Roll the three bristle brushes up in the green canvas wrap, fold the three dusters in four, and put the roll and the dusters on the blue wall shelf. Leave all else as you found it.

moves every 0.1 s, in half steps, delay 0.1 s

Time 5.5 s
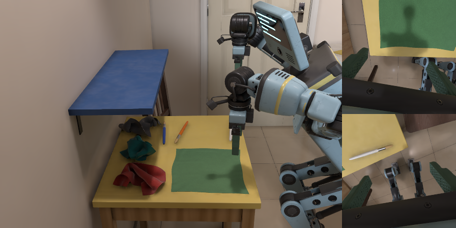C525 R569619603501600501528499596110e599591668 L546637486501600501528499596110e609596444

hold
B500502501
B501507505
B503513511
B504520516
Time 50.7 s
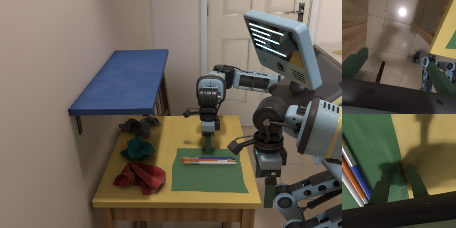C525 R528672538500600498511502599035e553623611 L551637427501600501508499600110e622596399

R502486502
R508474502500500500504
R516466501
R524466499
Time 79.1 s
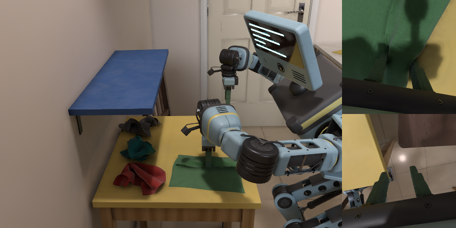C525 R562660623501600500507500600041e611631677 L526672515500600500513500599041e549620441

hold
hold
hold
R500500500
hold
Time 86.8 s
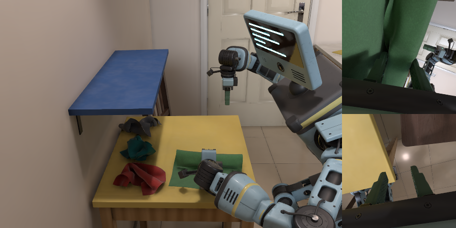C525 R561660618501600498515502599044e606630675 L526665508512537592504407537042e576651406

R477494431490530496503
R477494427488532496500
R479496429488532496503
R477498431488532496500
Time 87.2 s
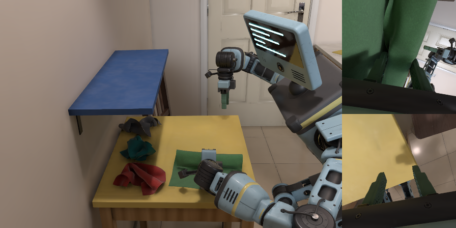C525 R556659604502600490537508593050e595628670 L526665508512537592504407537042e576650406

R477498433488532498503
R477496433490532498500e461488472
R477496433490532496503
R475498433488532496500
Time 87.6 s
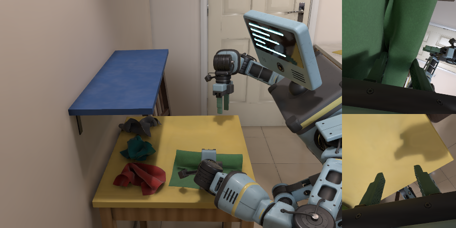C525 R551658587501598482560514579059e583626662 L526665508512537592504407537041e576650406

R475500435488532496500
R477500437488530494500
R478500439488530492505
R476500441486530491500
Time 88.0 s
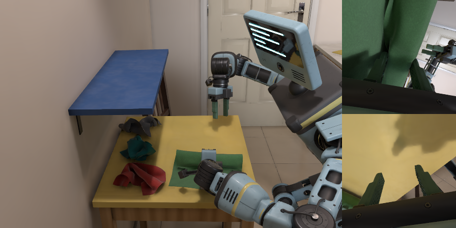C525 R546658573499596473577517561064e575626655 L526665508512537592504407537041e576650406

R474500443486528491500e475500473
R474502445486528491500e477498473
R474504445486528489504
R474506447486528489500
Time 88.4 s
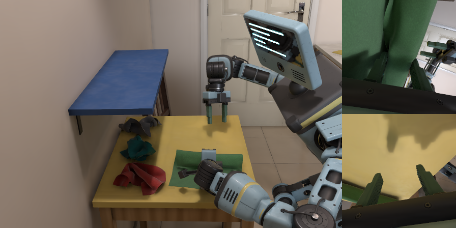C525 R540658561500593464590516541068e569626648 L526665508512537592504407537041e576650406

R474506447486528489500
R476506445486528489500
R476508445486528491504
R476508445486530491500
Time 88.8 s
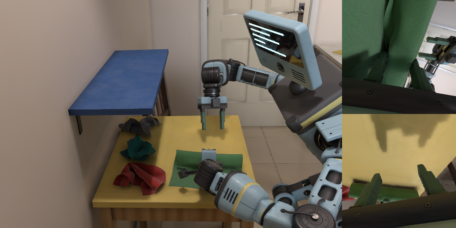C525 R535659551500590456597511522068e566628643 L526665508512537592504407537041e576650406

R478508443486530489500
R480510439486528489500e481506467
R483510435486526491503e480500463
R485512431488522492500
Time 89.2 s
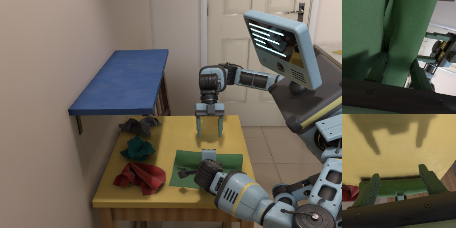C525 R530662537496584447600503497075e560630635 L526665508512537592504407537041e576650406

R489514428492516494500
R489516430
R493516436
R496514452
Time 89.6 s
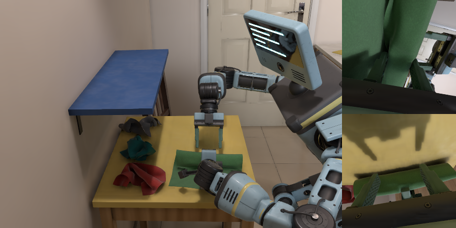C525 R527665523493582443599500488075e557631626 L526665508512537592504407537041e576650406

R497510468
R499506484
R500502494
hold
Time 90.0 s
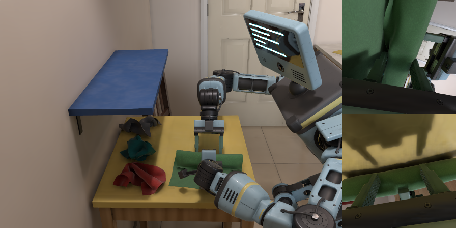C525 R527667516493582443599500488075e554632619 L526665508512537592504407537041e576650406

hold
R500492496
R500484490500502500500 L500500500500500500510
R499486486 L500500500500500500508
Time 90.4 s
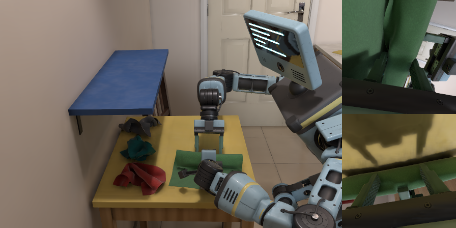C525 R527665514493582443599500487075e554631618 L526665508512537592504407537047e576650406

R500494488
R498498492
R500500494
R500500494 L500502498
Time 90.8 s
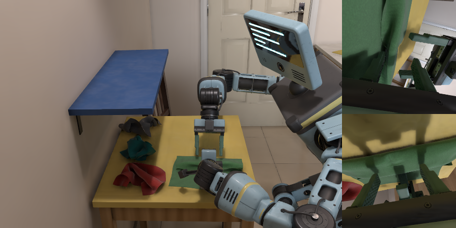C525 R527664513492582443599500487075e554630616 L526665508512537592504407537049e576650406

R500502490 L500502496
R497504486 L499500486
R497506482 L497498476
R499508478 L494492460
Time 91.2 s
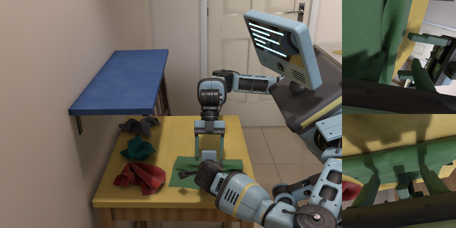C525 R526665510492582443599500487075e553630615 L526665507512537592504407537049e577650405

R499510476 L494484448
R499512476 L494474440
R499512476 L492466440
R497512476 L492460446
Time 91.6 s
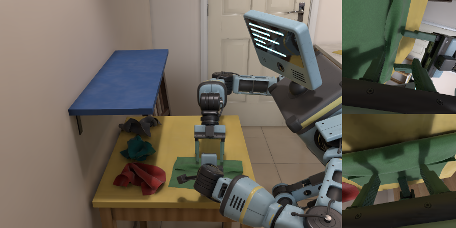C525 R526667505492582443599500487075e552631609 L524660494512537592504407537049e582648401

R499510478 L494460456
R499508484 L497470470
R500504490 L497480484
R498502494 L500492494
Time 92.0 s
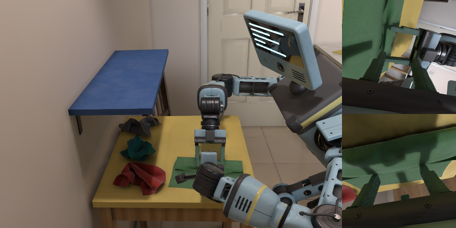C525 R526669501492582443599500487075e552632606 L523653487512537592505407537049e583646400

hold
L500500500
hold
R500498502 L500500500500500500505
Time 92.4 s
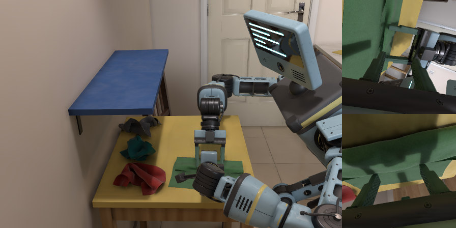C525 R526669501492582443599500487075e552632605 L523653487512537592505407537049e584645400

R500484508 L498498500496502500500
R501468516500498500500 L496496502492506500507
R501458524498494504500 L496496504488508502500
R503458532498490508500 L496500504484506503503
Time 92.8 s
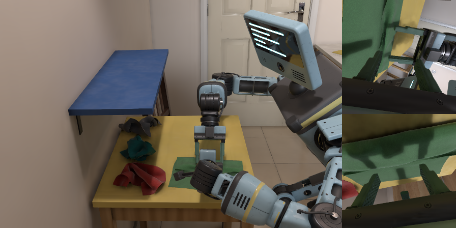C525 R526664504493582443599501489075e552630608 L523652487515542589507409542061e581645401

R506462538499482514500e508482540 L496502506480504503500e484482509
R506470542499476518500 L496504510478502505503
R508474544497472520500 L497504514478500505500
R508478546497472522497 L499506514478500503504
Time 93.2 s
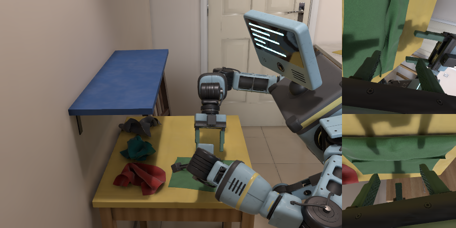C525 R527657511492580441599511502075e554627614 L522653489515554583510416553067e578642403

R510482546497472522500 L499508516478500503500
R510482546499472520500 L499506518480500505503
R510486546499472520500 L499506518480500505500
R510486544497472522500 L499506520478500503503
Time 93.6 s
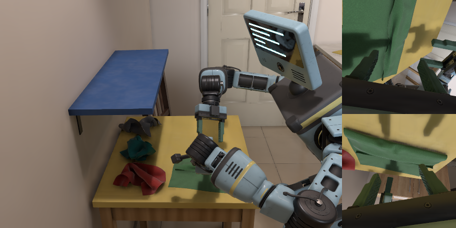C525 R529653521492578438594527522072e556629625 L522654492514566573512425565074e573639406

R510488542497472520500 L497506520478498503500
R510490540499472520497 L499506520478500505503
R507492536499472522497 L501508518478500505500
R507492534497472522500 L501506518478500505500
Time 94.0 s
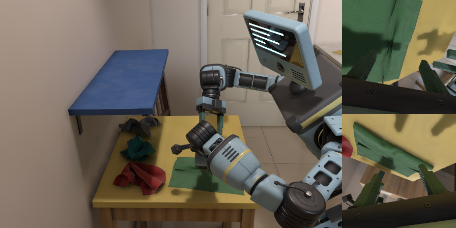C525 R531651530494575435581542540069e560632634 L521656496512578562514437577080e568636410

R505492534495474522500 L499508516476500505500
R505492532493476526500 L499508516476500505500e477476525
R503492530493478526500e521512535 L499510514474500505500e477474527
R505494528493478526500 L501512514474500505503e477476529
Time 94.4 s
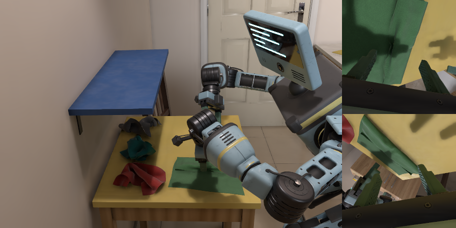C525 R532649537493571430561559553069e565636643 L521658500508589545516455588080e562631417

R503492528493476526497 L501514516474500505500
R503494528493476526500 L501516516474498503503
R503494526493478526500 L499516516474498505500
R505494524493478526500 L499516516472500505500
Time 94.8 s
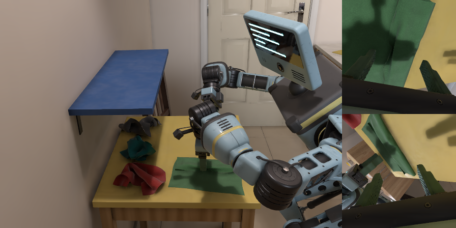C525 R533647543492566425541571558066e568639647 L521661503505596529517471594084e558628422

R505494522493478526500 L501518516472500505500
R503496522493478526500 L501518516474500505500
R503496518493480522500 L501516514478500503500
R503498514495482518500 L498512512480500503500
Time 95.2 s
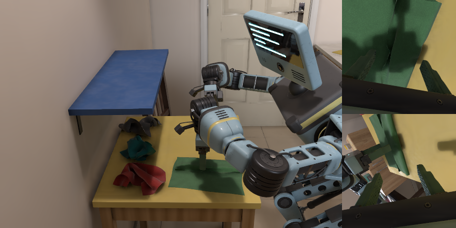C525 R534646548493559420515580558066e573645653 L522665507502600508518492598084e552624433

R500500510497488514500 L498510508486500503500
R500498506498492510500 L500508506492500502500
hold
R500500500 L502502500498500500500
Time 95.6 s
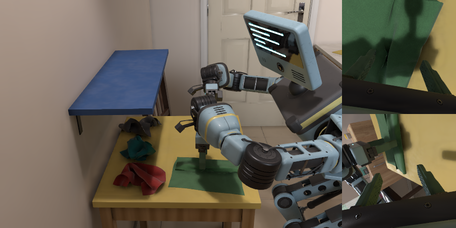C525 R534646549494557418504582557066e574646654 L521666508500600501518499598084e550623437

L500500500
hold
hold
L500504500
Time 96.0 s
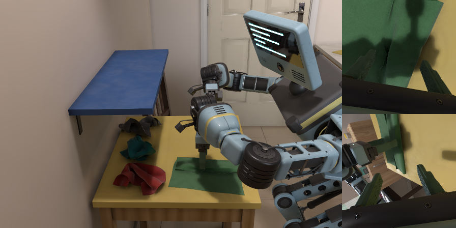C525 R534646549494557418505582557066e574646654 L521666508500600500518500598084e550623437

L500510502
L500516502
L500520504
L500520504
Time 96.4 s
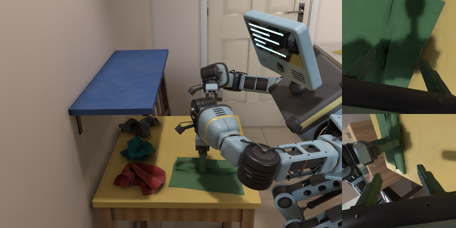C525 R534646549494558418505582557066e574646654 L521669509500600500518500598084e550625437

L500520504
L500516502
L500512502
hold
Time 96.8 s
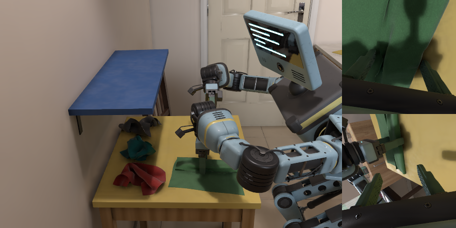C525 R534646549494558418505582557066e574646654 L521673509500600500518500598084e549626438

hold
hold
L500500504500500500497e500492502
L502500508500500500496
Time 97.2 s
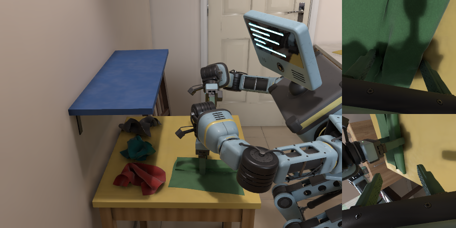C525 R534646549494558418505582557066e574646654 L522673510500600500518500598081e549626438

L502500508500500500497
L502500508
L500500508500500500497
L500500508
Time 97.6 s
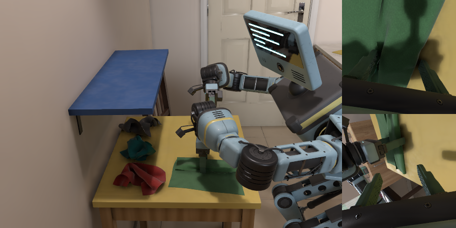C525 R534646549494558418505582557066e574646654 L522673511500600500518500598075e549625439

L500500504500500500497
L500500502
L500500502500500500497
hold
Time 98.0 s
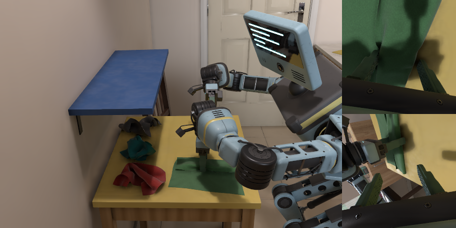C525 R534646549494558418505582557066e574646654 L522673512500600500518500598069e548625440

L500500500500500500497
hold
L500500500500500500497
hold
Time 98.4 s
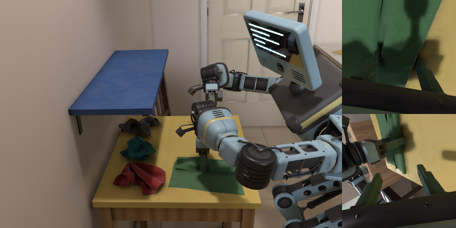C525 R534646549494558418505582557066e574646654 L522673512500600500518500598063e548625440

L500500500500500500497
hold
L500500500500500500497
hold
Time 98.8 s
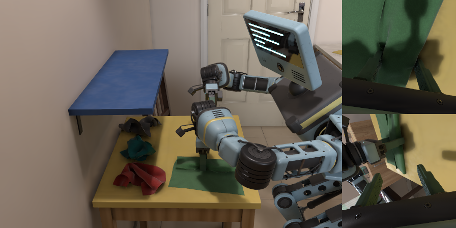C525 R534646549494558418505582557066e574646654 L522673512500600500518500598057e548625440

L500500500500500500497
hold
L500500500500500500497
hold
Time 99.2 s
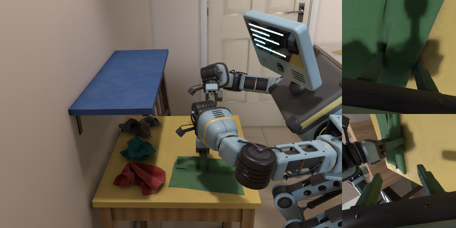C525 R534646549494558418505582557066e574646654 L522673512500600500518500598051e548625440

L500500500500500500497
hold
L500500500500500500497
hold
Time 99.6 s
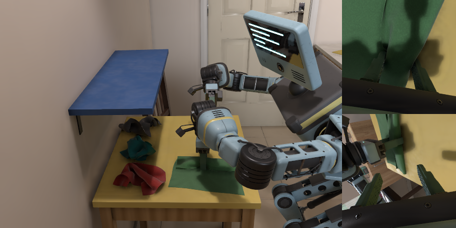C525 R534646549494558418505582557066e574646654 L522673512500600500518500598045e548625440

L500500500500500500497
hold
hold
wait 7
Re504484506
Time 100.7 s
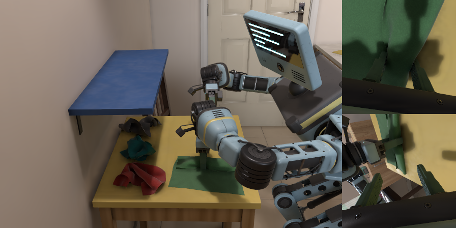C525 R534646549494558418505582557066e574646654 L522673512500600500518500598044e548625440

Re511462516
Re513450518
R502500500e513448516
Re513448514
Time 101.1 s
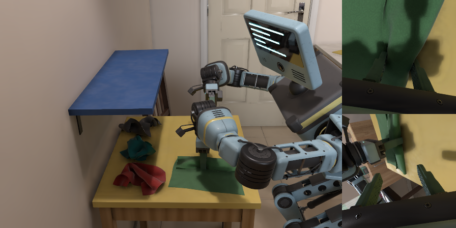C525 R534646549494557418505582557066e576637657 L522673512500600500518500598044e549625440

R500500498e512448512
Re510448506
Re510452504
R502500500500498500500e510454502
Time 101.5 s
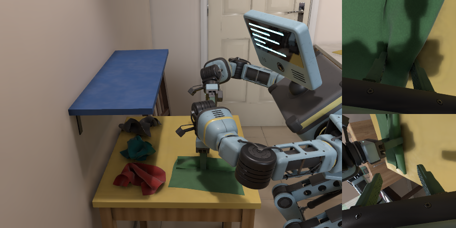C525 R534646549494557418505582557066e578629658 L522673512500600500518500598044e548625440

Re510452500
Re512452498 Le500502500
Re510456496
Re508466496
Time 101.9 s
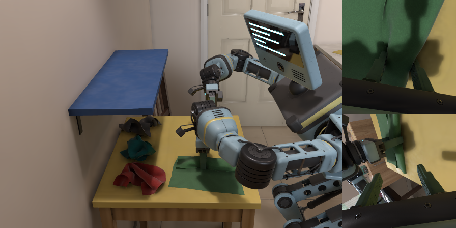C525 R534646549494557418505582557066e581616658 L522673512500600500518500598044e548626440

hold
hold
hold
R500500498 L500498498506500500500
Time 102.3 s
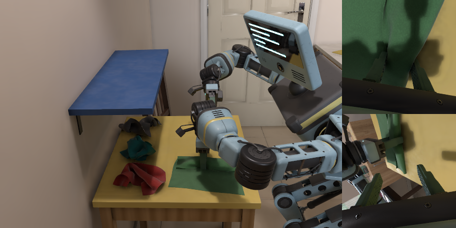C525 R534646549494557418505582557066e581614657 L522673512500600500518500598044e548626440

R500500496498500502500 L500496498512500500500
R500500492496500502500 L500496498518500497500
R500500492494500500500 L500494498522502495500
R498498490492500500500 L500492498526502495500
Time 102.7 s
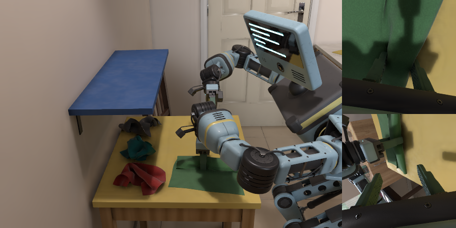C525 R534646548494556417504583556066e581615657 L522672512501600508518492598044e550627436

R498498488492500500500 L502490496530500495500
R500500488492500500500 L500490496532500495500
R499500486492500500500 L500490496532500495500e524520459
R500500488492500500500 L500492496530498495500e526518459
